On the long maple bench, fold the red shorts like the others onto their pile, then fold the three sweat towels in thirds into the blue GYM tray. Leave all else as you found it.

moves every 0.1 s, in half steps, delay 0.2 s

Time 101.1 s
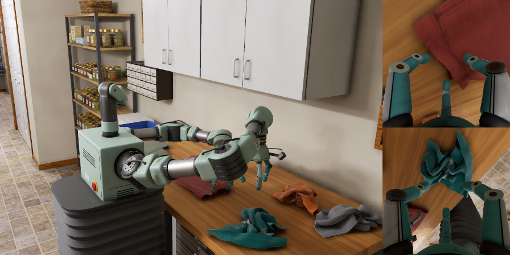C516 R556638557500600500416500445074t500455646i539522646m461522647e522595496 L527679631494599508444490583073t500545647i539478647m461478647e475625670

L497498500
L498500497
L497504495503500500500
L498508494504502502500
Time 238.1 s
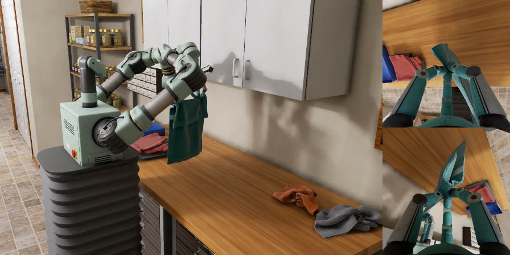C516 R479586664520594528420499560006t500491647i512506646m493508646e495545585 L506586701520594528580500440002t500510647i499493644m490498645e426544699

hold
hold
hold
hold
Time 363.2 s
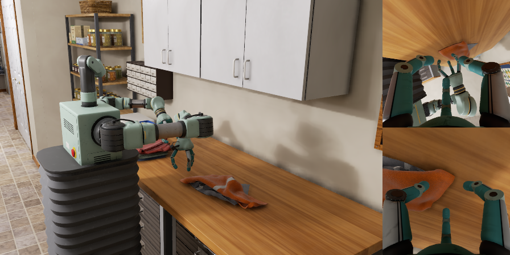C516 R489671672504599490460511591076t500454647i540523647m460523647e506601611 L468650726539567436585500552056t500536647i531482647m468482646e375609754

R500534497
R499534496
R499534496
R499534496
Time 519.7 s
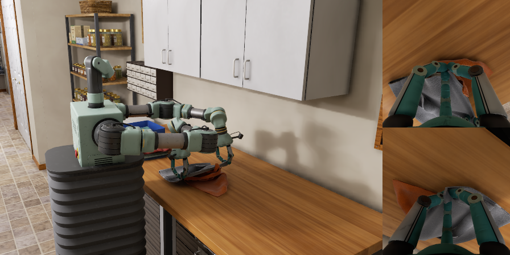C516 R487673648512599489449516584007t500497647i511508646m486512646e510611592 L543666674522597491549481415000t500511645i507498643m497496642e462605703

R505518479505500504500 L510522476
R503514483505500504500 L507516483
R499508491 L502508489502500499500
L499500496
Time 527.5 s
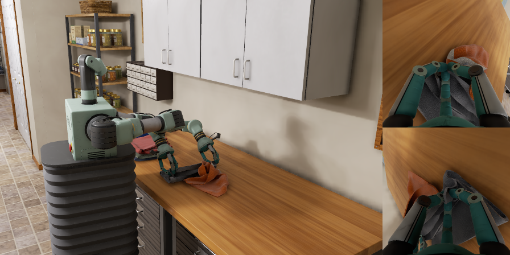C516 R473679674539574445473566570006t500497647i511508646m487512645e475605647 L528675699549566443516429431000t500511645i507498643m497496642e429633741

R484492523507500507500 L484496526500500500500
R485492520507500507500 L482496527
R485494517506500505500 L486494522
R489494512503500505500 L489496515
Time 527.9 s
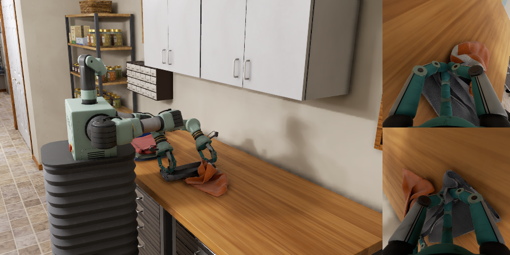C516 R471678678536577448470562572007t500497647i511508646m487512645e473605648 L526675704549566443516429431000t500511645i507498643m497496642e426633744

R495496506502500503500 L493496507
hold
L499496498500500500500
hold
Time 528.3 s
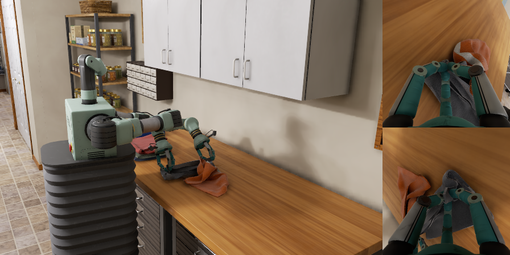C516 R468677682532580450468559574007t500497647i511508646m487512645e472605649 L523675709549566443517429431000t500511645i507498643m497496642e424633746

hold
hold
R498484494504500502500 L500484493503498500500
R499470491505498504500 L502470489505498504500
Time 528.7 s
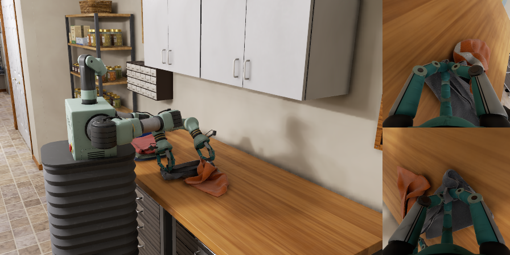C516 R469677682532581450468559574007t500497647i511508646m487512645e473605649 L524675709549566443517429432000t500511645i507498643m497496642e424633746

R503452483510498508500 L503452483511496505500
R506444477511496509500 L506444477512496506500
R508446470512496511500 L508446473515494507500
R509458467512496511500 L509454472515494507500
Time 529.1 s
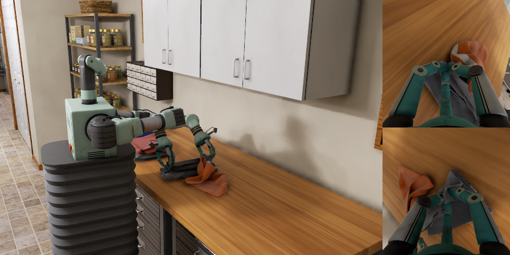C516 R469671681530584455465554577007t500497647i511508646m487512645e476602646 L524669707548570447519432429000t500511645i507498643m497496642e425629746

R512472465514498512500 L512468468512494506500
R517484461515496511500 L515478465511496505500
R521492456515496511500 L517486459508496504500
R525494448515496511500 L521486454509496503500
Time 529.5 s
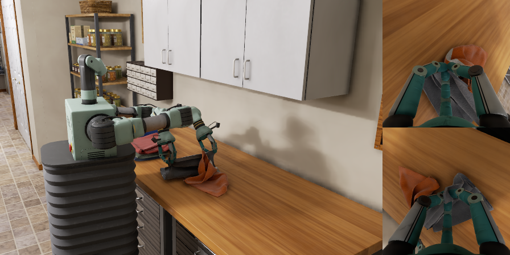C516 R471665675525589463459544580007t500497647i511508646m487512646e484597636 L526662702546576454525439425000t500511645i507498643m497496642e429621746

R527494445516496513500 L522490451508496504500
R529494441516496513500 L522490448509496503500
R530494442514496512500e540522407 L522492448508496504500
R529496443514496512500 L523492450508496504500
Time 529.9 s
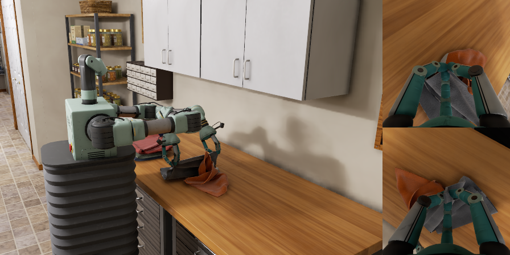C516 R476664667519595473454532583007t500497647i511508646m487512646e494598621 L531660694545579460528444422000t500511645i507498643m497496642e436617740

R528498446515496511500 L523496452508496504500
R527500447515496511500 L521500456508496504500
R525506451515496511500 L519504457508496504500
R525512451515496511500 L517510461508496504500
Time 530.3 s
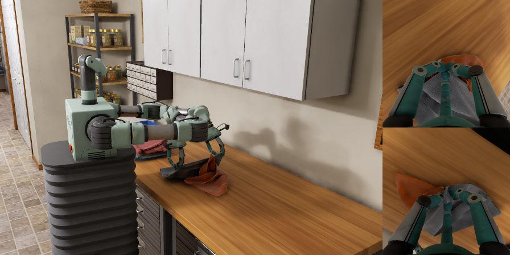C516 R482664657511598483450520584006t500497647i511508646m487512646e500602604 L536660686544583465532449420000t500511645i507498643m497496642e443614732

R523520452517498510500 L517516461506496505500
R523524452516498509500 L516518464506494505500
R521526454514498510500 L516522464505496504500
R522528455515496511500 L515522465505496504500
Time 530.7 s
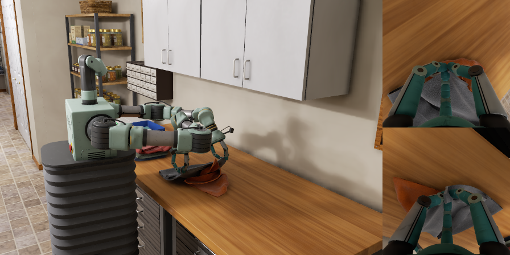C516 R487667648505600494447508584006t500497646i511508646m486512646e503608586 L540663678542586470536454419000t500511645i507498643m497496642e448613724

R521528456515498511500 L514522468505496504500
R520530459517498510500 L513522469505496504500
R519530460517500510500 L512522472504498502500
R517532461516500509500 L509522474504498502500
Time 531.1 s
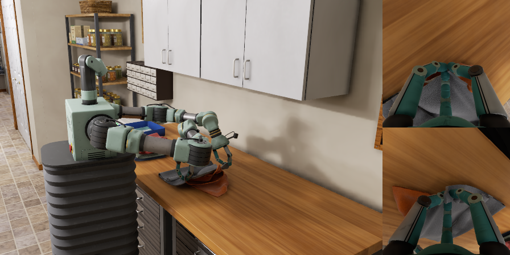C516 R492673640498600504445496584007t500497646i511508646m486512646e502614570 L543668672540588474539458418000t500511645i507498643m497496642e453613714

R514528468513500508500 L506518481
R510522479509500506500 L502514486503500500500
R505512489505500504500
L497500500
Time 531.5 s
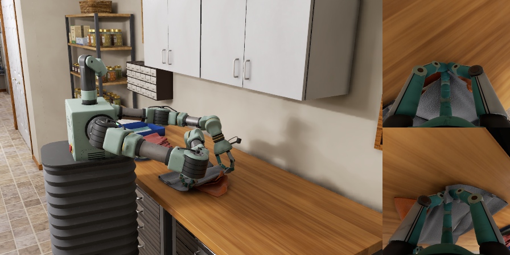C516 R495679633492599513446484582007t500498646i511508646m486512646e498621556 L546672667538589476540460418000t500511645i507498643m497496642e456615705

R496498501
hold
hold
Rt500521486i476484482 Lt500483490
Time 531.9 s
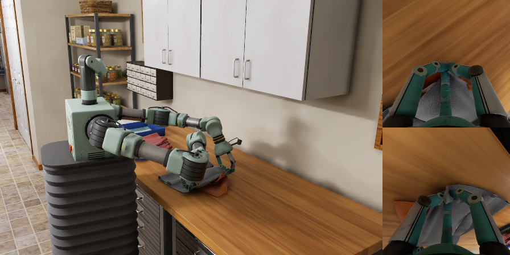C516 R496680633490598515446482582007t500498646i511508646m486512646e497622554 L546673667538589476540461417000t500511645i507498643m497496642e456615703

Rt500509492i485489489m515487489 Lt500492494i490504493m507506494
Rt500487499i503500498m499497497 Lt500509500i508494501m489496502
Rt500473500i516508500m487504500 Lt500521502i520486504m476489505
Ri518511501m485507501 Lt500522502i523484504m473487505
Rt500475500i517511502m485508502 Li518489503
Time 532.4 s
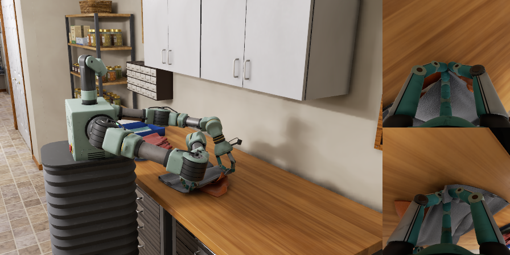C516 R496680632490598515446482582009t500494646i512506645m485510646e497622554 L546673667538589476540461417001t500513644i507498642m496496641e456615703

Rt500490500i508505501m493504501 Lt500506500i508495501m491495501
Rt500496500m498501500 Lm498499500
Rm501500500
Ri499500500
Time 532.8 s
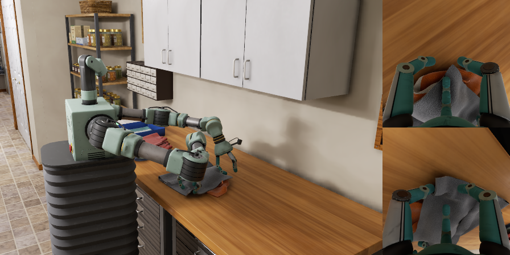C516 R496680632490598515446482582052t500466646i529517646m470517647e497622554 L546673667538589476540461417051t500534646i529483647m471484647e456615703

Rt500501500
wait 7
R497496500
R499484496 L496488501
R503468491 L494476502
R505448487 L495462503500498500500
R504436488499498498500 L493454507501496502500
R497434492499490498500 L488450511501490504500
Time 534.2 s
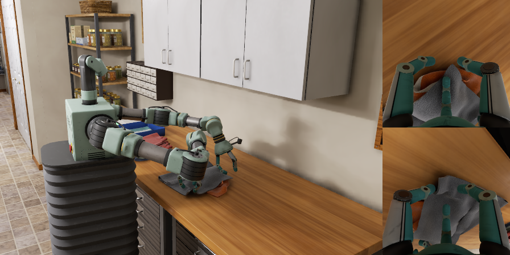C516 R496679632490598515446482582050t500467646i529517646m471517647e497621553 L546672667538589476540461417050t500534646i529483647m471484646e456614703

R491438501498484497500 L483450517501482509500
R482442510497478495500 L476450524502476510500
R475444517497476495500 L468450532502472510500
R467446523498476494500 L458452541502472510500
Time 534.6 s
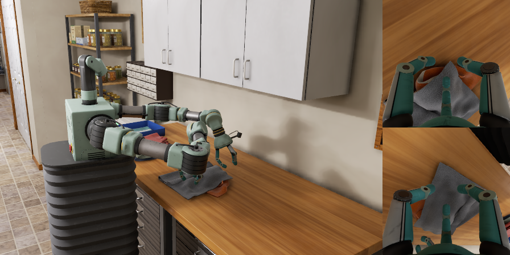C516 R497666630491599514442483579050t500467646i529517646m471517647e498613552 L545663669537591479546463420050t500534646i529483647m471484646e456608705

R459450529498478494500 L449454545504472512500e486474544
R450454537498478494500 L440454554504474512500
R445460543497478495500 L437454556504474512500
R448468541498480497500 L442464553502478510500
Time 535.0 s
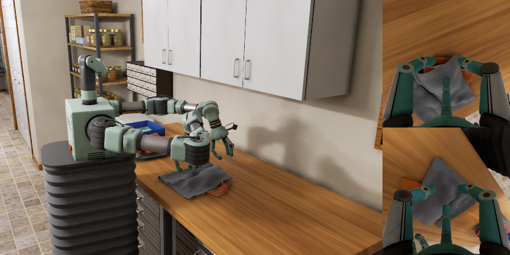C516 R492656633493599511430487570050t500467646i529517646m471517647e500607558 L539655676534593488563468429050t500534646i529483647m471484646e454601713

R458478534499486498500 L453472540500484507500
R475486520499492498500 L472484522501492504500
R489494508
hold
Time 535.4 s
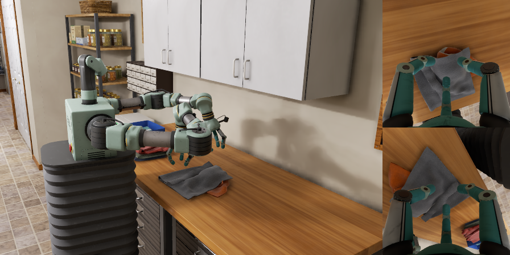C516 R483650641494599509421490560050t500467646i529517646m471517647e502602568 L528648686529595493574473439050t500534646i529483647m471484646e449596724

L499498498
R497498500
hold
hold
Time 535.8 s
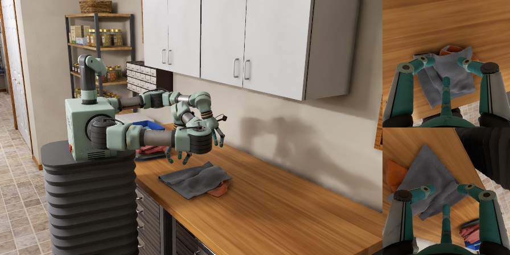C516 R482650642495599508420491559050t500467646i529517646m471517647e503602570 L527647686528596494575474439050t500534646i529483647m471484646e448595724

R495496503 L495496503
R495498506 L495496503
L495496503
R495498503
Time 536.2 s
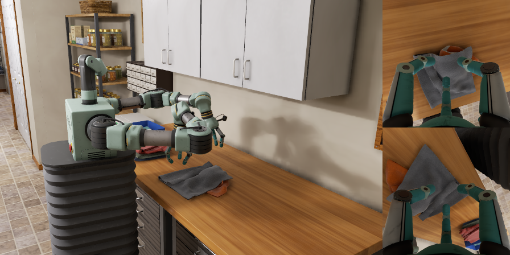C516 R482650642494599508420490559050t500467646i529517646m471517647e503602570 L527647687528596494575474439050t500534646i529483647m471484646e448595725

L497498502
hold
hold
R515498497500506500500t500499500i501500500m499500500 L487498509497502500500t500503500i503499500m497498500
R533498492497514500500 L479500519494504499500
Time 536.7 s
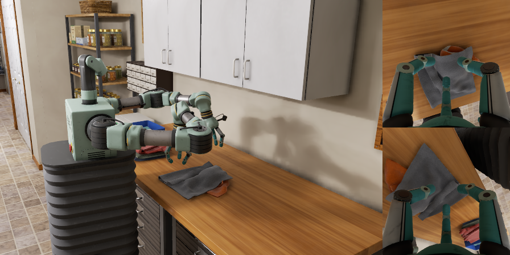C516 R481650642494599508420490559050t500467646i529517646m471517647e503602571 L527647687528596494575474439050t500534646i529483647m471484646e448595725

R557502484496524498500 L470502533491508497500
R571506480493532497500 L464508542489510495500i501499500m499499500
R578512480493536497500 L459514546488512496500
R577514481493538497500 L462518544488512496500
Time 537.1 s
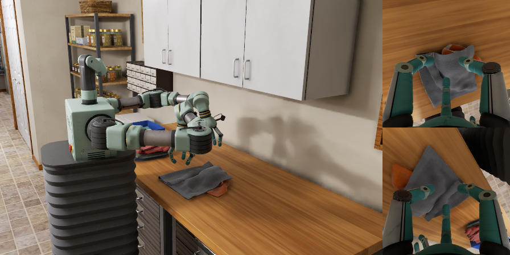C516 R485650641495600508423491564052t500466646i529517646m471517647e502601569 L525647689529595492574472439055t500536646i531483647m469482647e445596730

R571520480492536496500 L466520538486512498500
R568524479492536496500 L470526533485512496500
R564528480492536496500 L473528528487512495500
R561530482493538497500 L476532522488512496500
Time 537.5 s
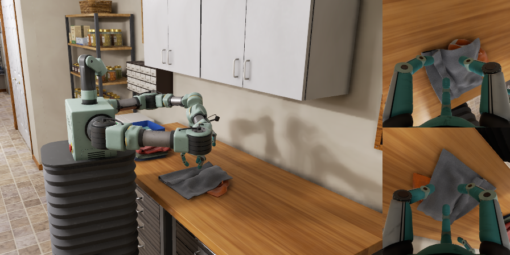C516 R502653637498600504443496582052t500466646i529517646m470517647e502602565 L518651698530593481568465435056t500536646i531482647m469482647e437602741

R556532483493536497500 L480534517488512496500
R553536485492536496500 L484538511488512496500
R549542486493532497500 L489540508487512495500
R546548485496530498500 L492544503488510494500
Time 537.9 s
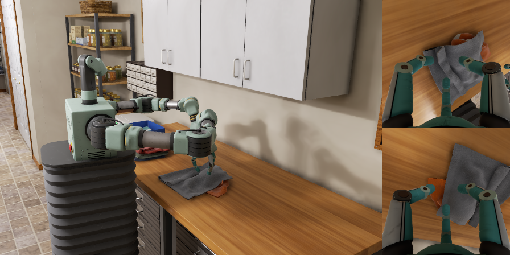C516 R515660634500600499464501593052t500466646i529517646m470517647e502604565 L514657702531590470561457434056t500536646i531482647m469482647e430609747

R540560484499526498500 L493554500487508492500
R536568485500524497500 L493560497489508491500
R526564489500520500500 L493556497490506492500
R519550492500516500500 L496544498494504495500
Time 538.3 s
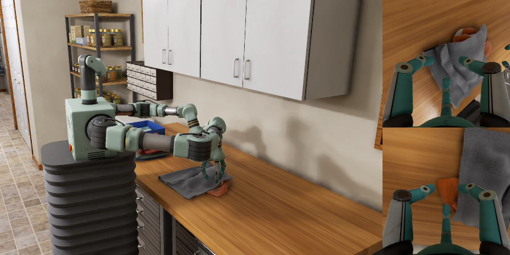C516 R524669631500600496483504598052t500466646i529517646m470517647e502609566 L512666703532586461555450433056t500536646i531482647m469482647e426617749

R509528496 L497524500
hold
hold
hold
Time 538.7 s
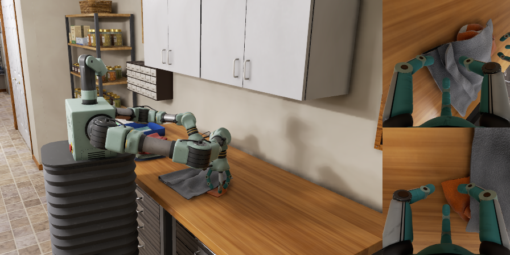C516 R528680629500600496494504600052t500466646i529517646m470517647e501616567 L512675703534583456551444434056t500536646i531482647m469482647e424625749

hold
hold
R500496497 L499498496
hold
hold
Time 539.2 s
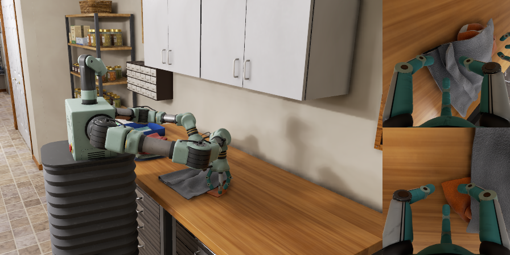C516 R528680629500600496494504600052t500466646i529517646m470517647e501616567 L512675703534583456551444434056t500536646i531482647m469482647e424625749

L497496500
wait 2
R494500499 L497500500
R494504499 L497504500
R493508500 L497510500
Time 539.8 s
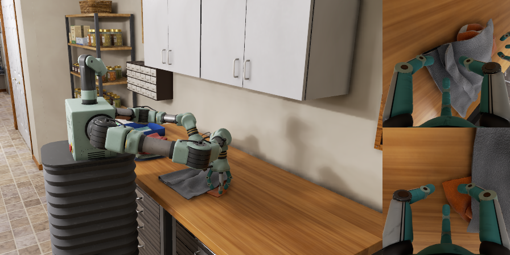C516 R529680629500600496494504600052t500466646i529517646m470517647e501616567 L512675702534583456551444434056t500536646i531482647m469482647e424625749

R493512500 L497514500499502498500
R491514501 L497516500
R491514501 L497516500
R491514501 L497516500
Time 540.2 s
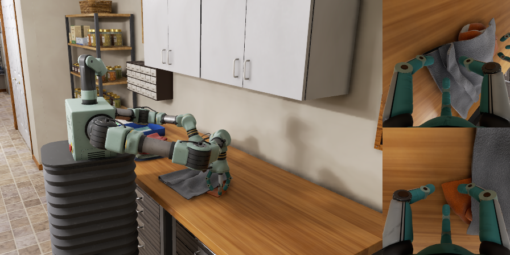C516 R528681629500600496494504600052t500466646i529517646m470517647e501617567 L512677702534583456551444434056t500536646i531482647m469482647e424626749

R491512501500500497500 L497516500
R493510500 L497512500
R493506500 L497508500
R494504499 L496504498
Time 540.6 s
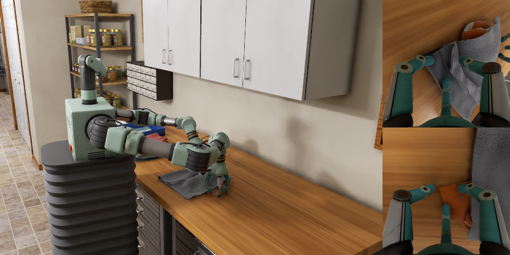C516 R527684630500600496494504600052t500466646i529517646m470517647e500619567 L512681703534583455550444434056t500536646i531482647m469482647e424628748

Rm500501500
Ri502501501
hold
hold
